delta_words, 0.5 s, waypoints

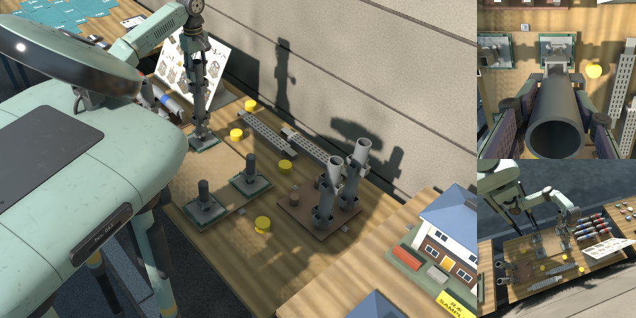R -141 761 1224, 3 100 -4, 78 0 63, 41. Base. Camera 1770, 0 69 72, 100 0 0

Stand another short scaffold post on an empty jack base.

R near 1 tipaway 0 open 27 B500500500
